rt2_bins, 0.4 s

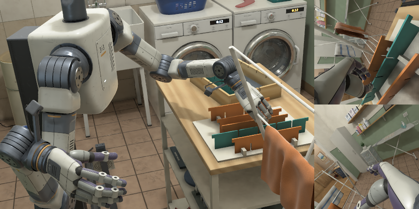R 291 -527 349, 89 36 -27, 38 -92 4, 96, tips 15 -12 123, 21 106 124, 4 106 125, -13 107 122, -28 104 102. L 609 168 95, 54 19 -82, -28 96 4, 17, tips 16 -31 124, 21 -63 125, 4 -62 125, -12 -64 122, -28 -65 109. Base. Camera 536 -1231 851, -19 88 -44, 98 17 -8

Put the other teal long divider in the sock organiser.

0 128 128 128 128 128 128 0 128 128 128 128 128 128 128 128 128 128 128 128 128 128 128 128 129 118 128 128 128 210 128 128 128 128 128 128 128 128 128 128 128 128 128 128 128 128 128 128
